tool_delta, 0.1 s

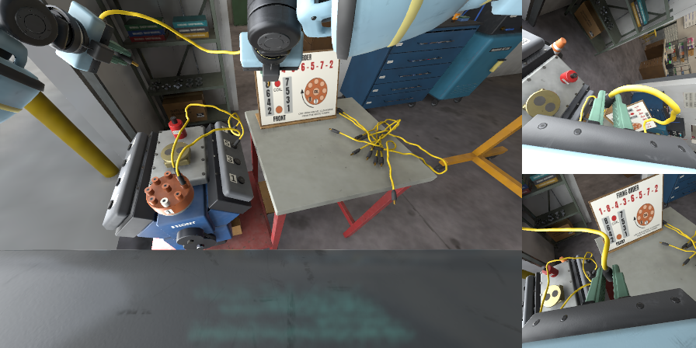R 20 180 456, 1 64 76, 100 -1 -1, 14. L -368 171 532, 6 56 83, 62 -67 41, 15. Base. Head 0 52. Camera 1415, 0 79 62, 100 0 0

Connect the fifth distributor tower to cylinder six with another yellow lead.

R500500500500500500486 L500500500500500500485 B491534493
